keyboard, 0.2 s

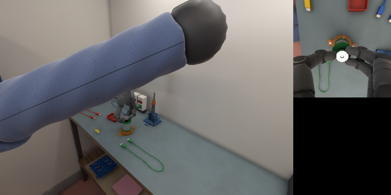R -92 487 696, 0 100 1, 60 -1 80, 19, tips 0 -24 158, 15 17 160, -15 17 160. Base. Camera 1354, 2 45 89, 100 -4 0

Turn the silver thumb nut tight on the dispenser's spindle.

> r1 q2 x15 thumb 0 -4 2 index 0 3 2 middle 0 5 1
